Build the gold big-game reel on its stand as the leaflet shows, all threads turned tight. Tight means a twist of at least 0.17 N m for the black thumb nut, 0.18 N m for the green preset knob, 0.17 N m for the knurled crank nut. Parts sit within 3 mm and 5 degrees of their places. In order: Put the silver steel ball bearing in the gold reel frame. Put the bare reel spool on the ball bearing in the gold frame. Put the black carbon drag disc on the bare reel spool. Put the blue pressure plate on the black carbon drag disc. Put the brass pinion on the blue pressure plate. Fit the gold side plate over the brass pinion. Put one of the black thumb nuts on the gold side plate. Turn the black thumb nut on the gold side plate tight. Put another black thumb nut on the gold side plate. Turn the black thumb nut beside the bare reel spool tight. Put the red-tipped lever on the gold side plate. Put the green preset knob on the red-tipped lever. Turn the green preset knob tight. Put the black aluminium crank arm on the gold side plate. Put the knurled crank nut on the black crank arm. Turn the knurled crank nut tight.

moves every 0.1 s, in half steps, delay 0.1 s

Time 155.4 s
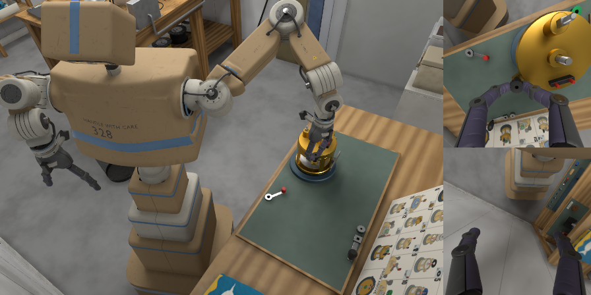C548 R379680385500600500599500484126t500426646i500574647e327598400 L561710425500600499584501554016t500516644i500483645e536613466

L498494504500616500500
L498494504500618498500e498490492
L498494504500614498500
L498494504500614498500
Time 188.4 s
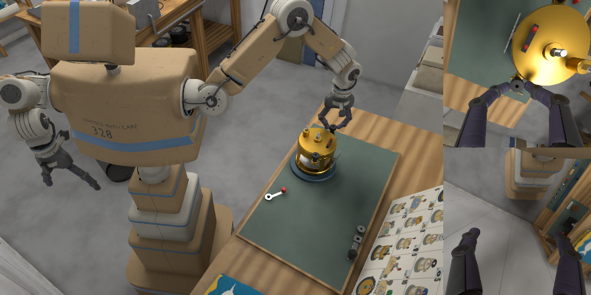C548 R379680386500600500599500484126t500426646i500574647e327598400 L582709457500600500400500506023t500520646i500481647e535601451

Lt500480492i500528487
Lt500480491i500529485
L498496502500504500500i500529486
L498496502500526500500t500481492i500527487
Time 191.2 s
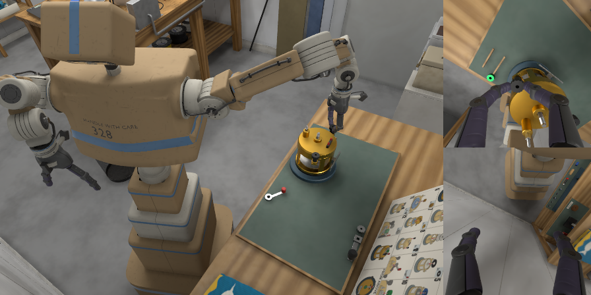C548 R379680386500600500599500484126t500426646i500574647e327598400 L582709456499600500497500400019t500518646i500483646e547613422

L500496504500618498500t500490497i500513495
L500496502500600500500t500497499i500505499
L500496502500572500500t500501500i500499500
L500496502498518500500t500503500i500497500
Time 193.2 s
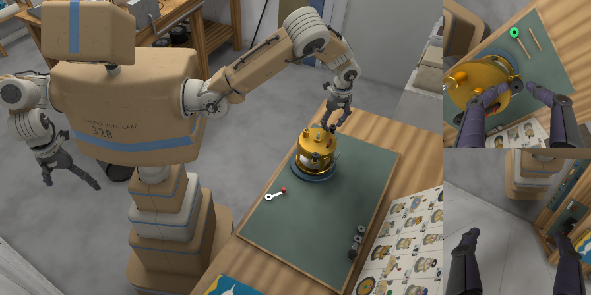C548 R379680386500600500599500484126t500426646i500574647e327598400 L582709457500600500587500549030t500524646i500477647e541603432

L498498502500380500500
L498496502500378500500e491494524
L498496502500380500500
L498498502500378500500
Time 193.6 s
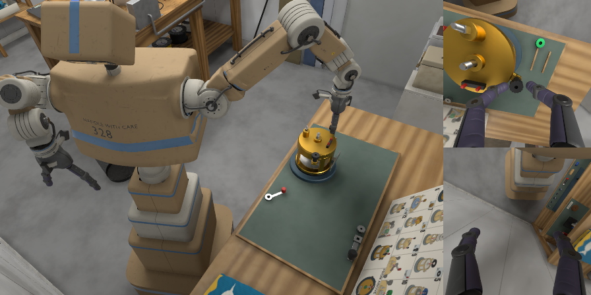C548 R379680386500600500599500484126t500426646i500574647e327598400 L582709457500600500521500598030t500524646i500477647e539601438

L498498502500380500500
L500496502500380500500
L500496502500380500500
L498498502500378500500e495504528
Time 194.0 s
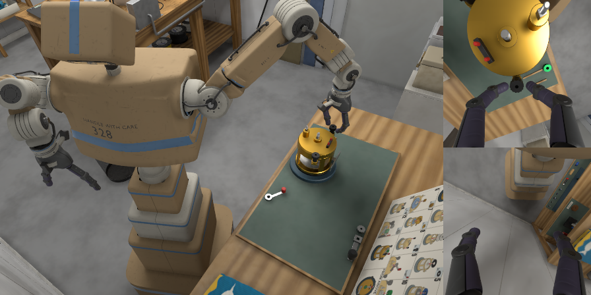C548 R379680386500600500599500484126t500426646i500574647e327598400 L582709457500600500440500580030t500524646i500477647e537600444

L498498502500382500500t500495500i500505500
L498496502500400500500
L498496502500424500500t500495500i500505500
L498498504500456500500t500495498i500508497
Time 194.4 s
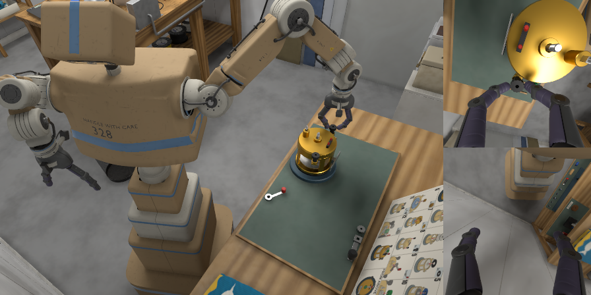C548 R379680386500600500599500484126t500426646i500574647e327598400 L582709456500600500401500517023t500520646i500481647e536601450

Lt500487495i500519492
Lt500481491i500529486
Lt500480491i500529486
L498496500500504500500t500475488i500535481
L498496500500522500500t500464477i500549463
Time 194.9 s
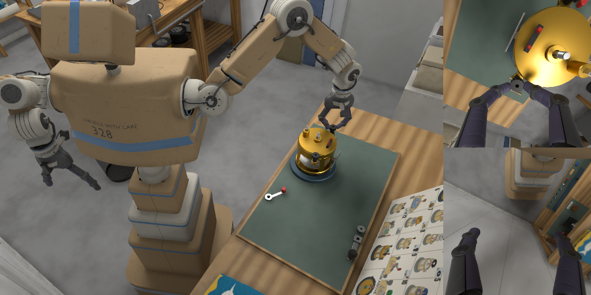C548 R379680386500600500599500484126t500426646i500574647e327598400 L582709457500600500400500504018t500518645i500483646e535602452

L498496500498548500500t500460473i500552456
L498496500498578500500i500553456e507496474
L498496498500602500500
L498494498500612500500
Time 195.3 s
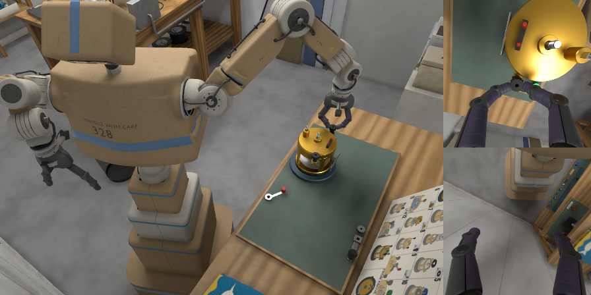C548 R379680386500600500599500484126t500426646i500574647e327598400 L582709457500600500406500533016t500516644i500484645e536601450

L496494498500618500500
L496496500500618500500
L494494500500616500500
L494494500500616500500
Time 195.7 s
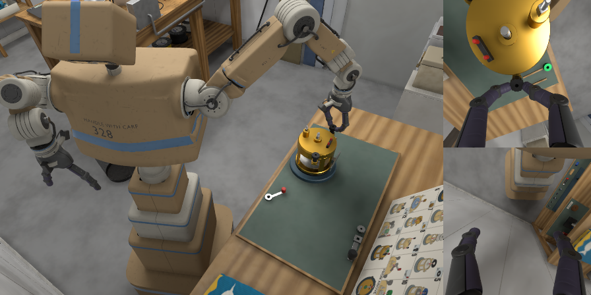C548 R379680386500600500599500484126t500426646i500574647e326598400 L583709457500600500458500591016t500516644i500484645e537601443

L494494502500616500500e514508465
L492494504500616502500
L492494504502614502500
L494494506502616500500
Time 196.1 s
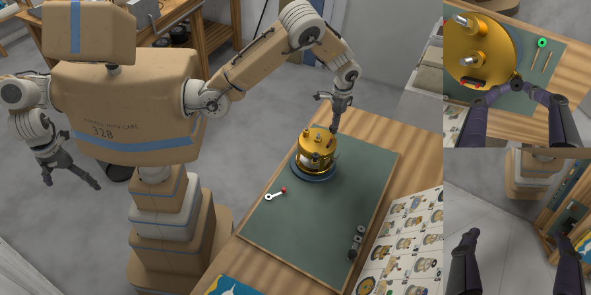C548 R379680385500600500599500484126t500426646i500574647e326598401 L583709456500600499537500593016t500516644i500484645e539602437

L494494508500616500500
L494494508500614500500
L496494508502616500500
L496494510502616498500
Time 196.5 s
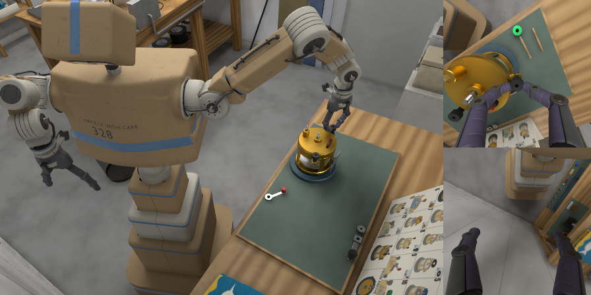C548 R379680385500600500599500484126t500426646i500574647e326598401 L582709456500600499592500538016t500516644i500484645e542604432

L498494510502616498500
L498494510500616500500e515524473
L500494510500612500500
L502494510500588498500
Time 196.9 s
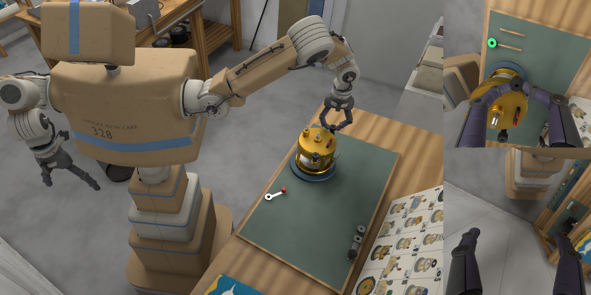C548 R379680385500600500599500484126t500426646i500574647e326598401 L582710456500600500591500459016t500516644i500484645e544607427

L502494508502562498500
L502494508502546498500
L504494508500544498500
L504494508500542498500
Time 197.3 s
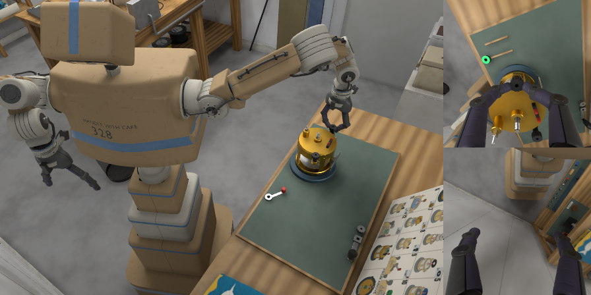C548 R379680385500600500599500484126t500426646i500574647e327598401 L581710456499600500561500420016t500516644i500484645e546610424

L504494508500544498500
L504494508500542498500
L504494506500544498500
L504494506500544498500
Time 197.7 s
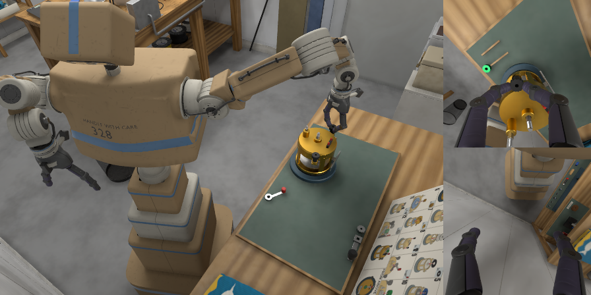C548 R379680385500600500599500484126t500426646i500574647e327598400 L581710456499600499535500406016t500516644i500484645e546612423

L506494506500544498500
L506494506500544498500
L504494504500542498500
L504494504500534498500
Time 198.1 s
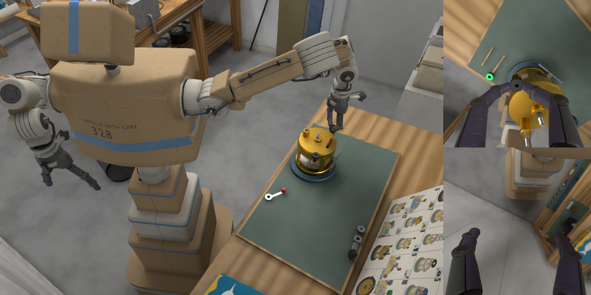C548 R379680386500600500599500484126t500426646i500574647e327598400 L581710456499600500506500400016t500516644i500484645e547613422

L506494504500524498500
L506494504500518498500
L506494504500516498500
L506494504500516498500
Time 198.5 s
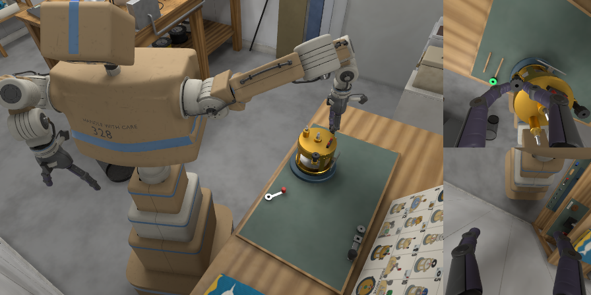C548 R379680386500600500599500484126t500426646i500574647e327598400 L581710456499600500489500401016t500516644i500484645e548614421

L504494504500516498500
L504494502500516498500
L506494502500516498500
L506494502500518498500
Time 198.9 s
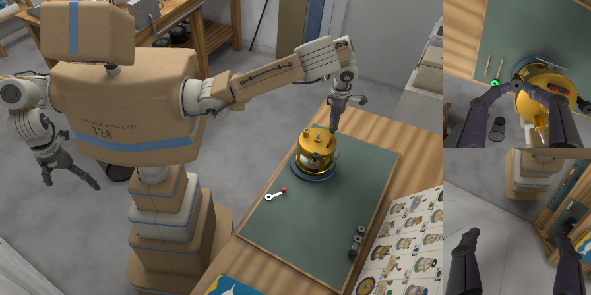C548 R379680386500600500599500484126t500426646i500574647e327598400 L581710457499600500479500402016t500516644i500484645e548615420

L498498502500500500500
hold
hold
L500496502
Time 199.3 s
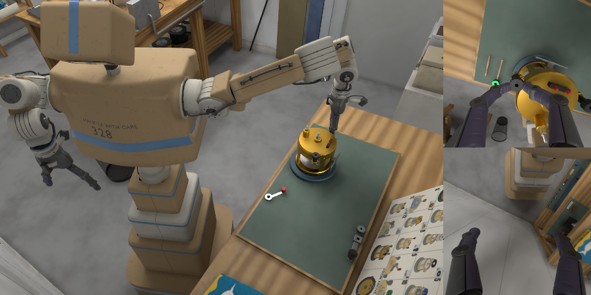C548 R379680385500600500599500484126t500426646i500574647e327598400 L581710457499600500478500403016t500516644i500484645e548615420

hold
Lt500463476i500552458
Lt500481491i500530485
Lt500501500i500501500
L500496502t500502500i500498500
Lt500504500i500496500
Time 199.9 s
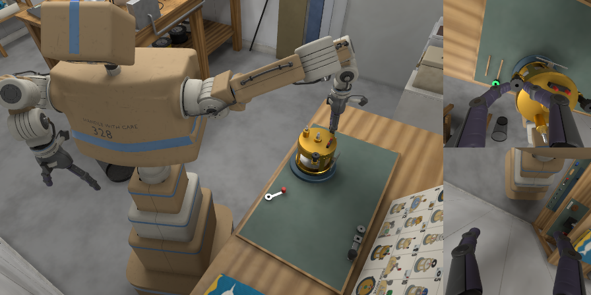C548 R379680386500600500599500484126t500426646i500574647e327598400 L581710457499600500477500403019t500518645i500482646e548615420

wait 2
Lt500499500
Lt500501500i500498500
Lt500502501
L498486502t500503501
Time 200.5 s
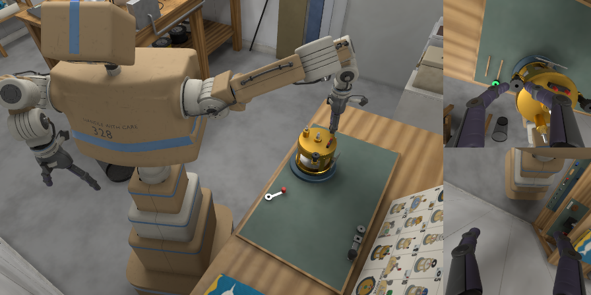C548 R379680386500600500599500484126t500426646i500574647e327598400 L581709456499600500477500403026t500521645i500478646e548615420

L498470502t500503501i500498501
L498458504498500498500
L498460504
L498470502
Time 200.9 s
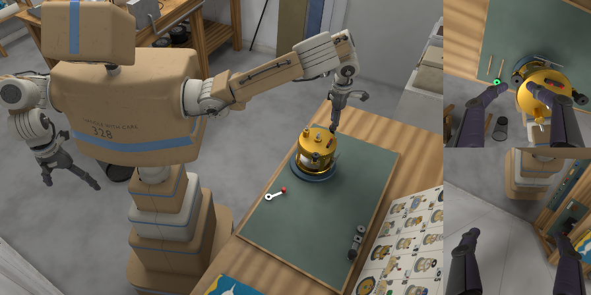C548 R379680385500600500599500484126t500426646i500574647e327598400 L581704457500600500477500403031t500524646i500476647e546612420

hold
hold
hold
hold
B497496500
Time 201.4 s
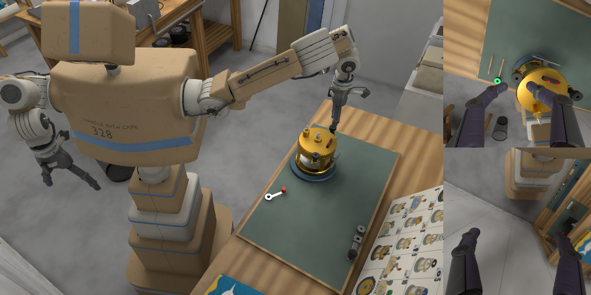C548 R379680385500600500599500484126t500426646i500574647e327598400 L581702456500600499477499403032t500524646i500476647e545610420

B491486500
B482474499
B476465499
B475463499
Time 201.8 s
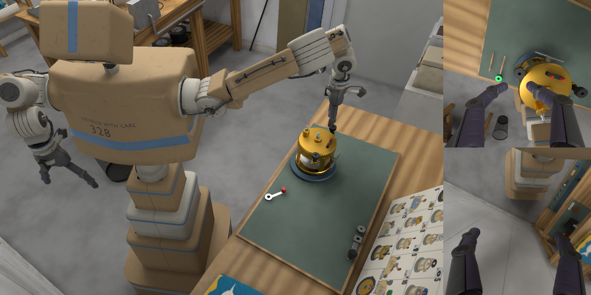C548 R375680389499600501599501484126t500426646i500574647e321598405 L577702460500600500477500403032t500524646i500476647e541610425

B479469499
B486480499
hold
hold
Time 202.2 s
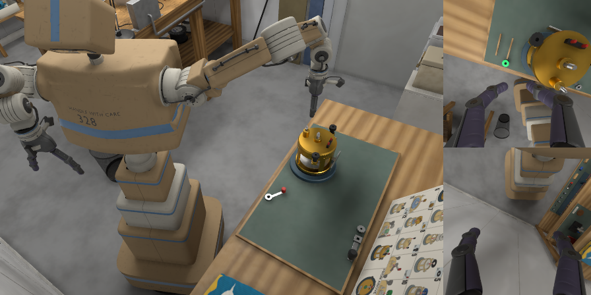C548 R362680401500600500599500483126t500426646i500574647e311598415 L565701471500600499476499403032t500524646i500476647e530610434

hold
hold
hold
hold
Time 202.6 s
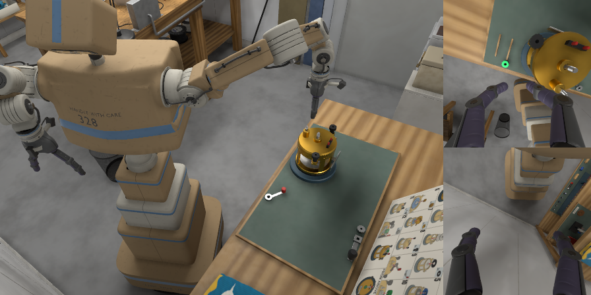C548 R363680400500600501599500483126t500426646i500574647e311598416 L566702470500600500476499403032t500524646i500476647e530610435

hold
hold
L496480500e490484500
L492462496500498500500t500503501i500498500e478468497
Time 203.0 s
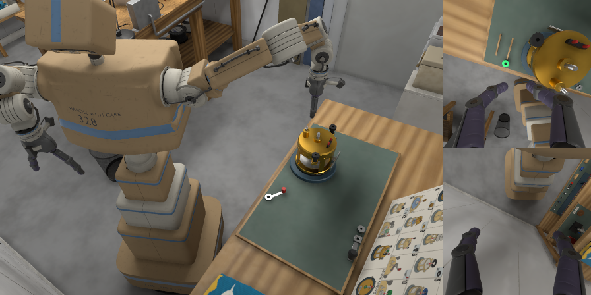C548 R363680400500600500599500483126t500426646i500574647e311598416 L566702471500600499476499403032t500524646i500476647e530610435

L481460479500496500500e473464481
L466470460500494500500t500502500i500498500
L449480434500488500500
L434488411500484500500
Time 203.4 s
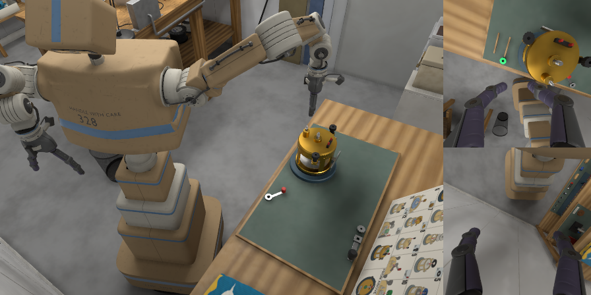C548 R363680401500600500599500483126t500426646i500574647e311598416 L562695466500600500479500402036t500527646i500474647e524604431

L425502400500482500500
L421516396500482502500e443502401
L423542400498484502500e455524404
L430568409498484502500e466536416
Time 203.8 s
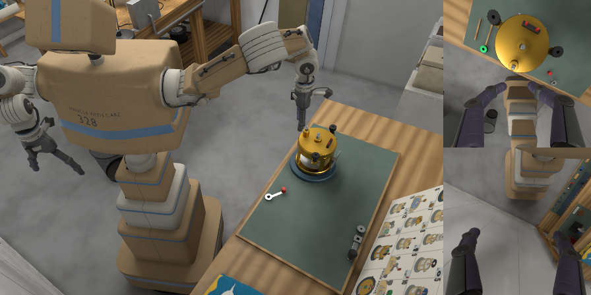C548 R363680400500600500599500483126t500426646i500574647e311598416 L548696447501600501491501400036t500527646i500474647e513600411

L438584419498486502500
L440590421498486502500
L438592423498486500500e484522467
L440592423498486500500e494508490
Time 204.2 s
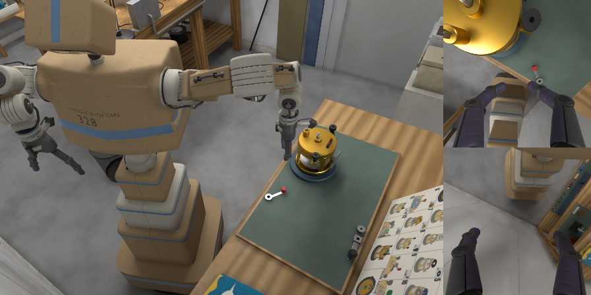C548 R363680400500600500599500483126t500426646i500574647e311598416 L535712429500600501501501400036t500527646i500474647e507608396

L443584427498488500500e508502504
L451574436498490500500e518510507
L464556454498494500500e524516507
L477542473500496500500e526518509
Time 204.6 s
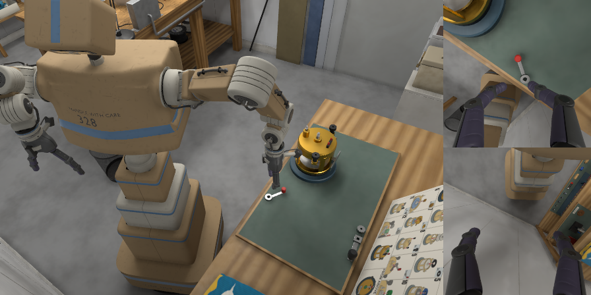C548 R363680401500600500599500483126t500426646i500574647e311598416 L524730414500600500510500400036t500527646i500474647e508610395

L490526490e524514511
L496514498e518508511
L498504502e512502511
L498500502e510500510
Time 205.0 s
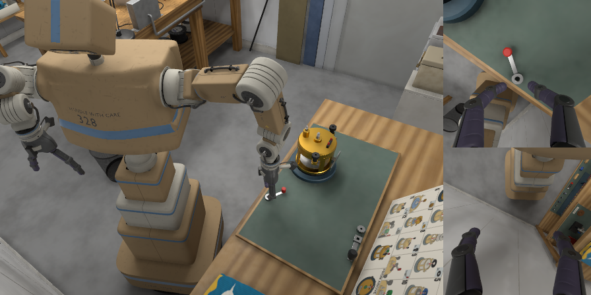C548 R363680400500600500599500483126t500426646i500574647e311598416 L521737410500600500512500401036t500527646i500474647e513613398

hold
L498498502
hold
hold
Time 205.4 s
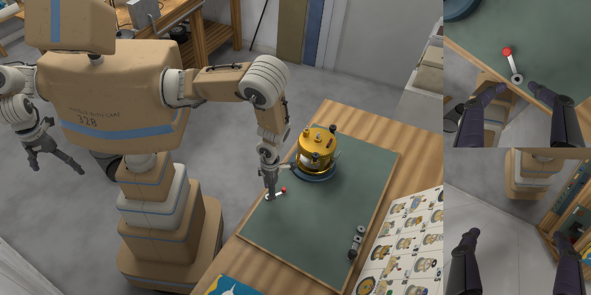C548 R363680400500600500599500483126t500426646i500574647e311598416 L521738410500600500512500401036t500527646i500474647e514613399

L500508502
L502518502e520518509
L502524502e527522515
L500522502498500500500e525520515
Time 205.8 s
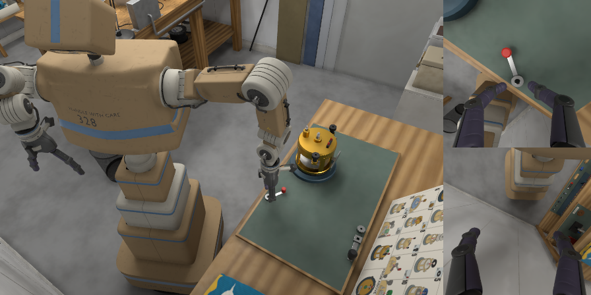C548 R363680400500600500599500483126t500426646i500574647e311598416 L521740410500600500512500401036t500527646i500474647e516615400

L498518502
L500514502
L498508502
hold
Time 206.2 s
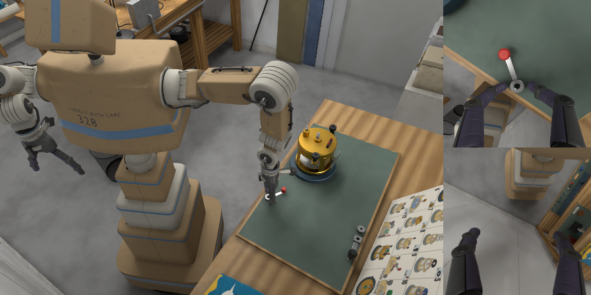C548 R363680400500600500599500483126t500426646i500574647e311598416 L521745410500600500512500401036t500527646i500474647e520618402

Li500499500
Lt500494500i500505500
Lt500490500i500506500
Lt500498499i500504499
Lt500490496i500518494
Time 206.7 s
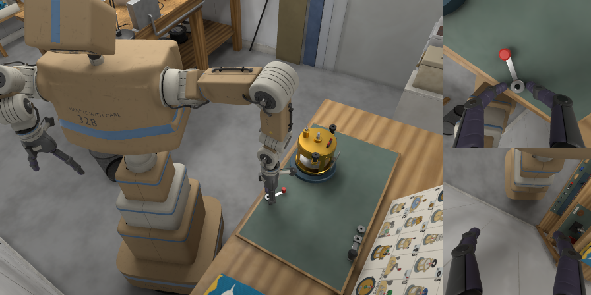C548 R363680400500600500599500483126t500426646i500574647e311598416 L521745411500600500512500401030t500522646i500475647e520619402

Lt500483492i500531487
Lt500478491i500533485
Li500529486
hold
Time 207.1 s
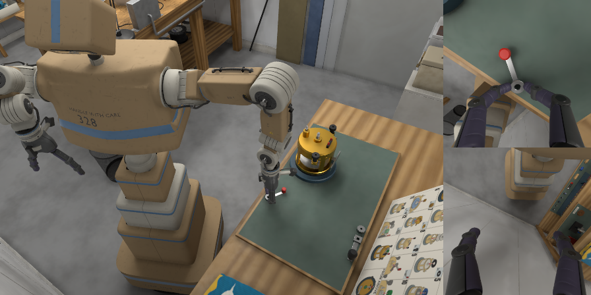C548 R363680400500600500599500483126t500426646i500574647e311598416 L521745410500600500512500401019t500519645i500483644e520619402

Lt500479491
hold
hold
L500478502
L504454504500502500500
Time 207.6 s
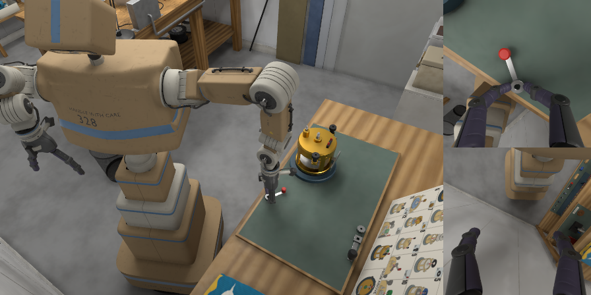C548 R363680400500600500599500483126t500426646i500574647e311598416 L521745410500600500512500401019t500518645i500483645e520619402

L513432513500510500500
L525416523500518500500e470424533
L537398532500524500500e469410561
L540390536500526500500e464406576
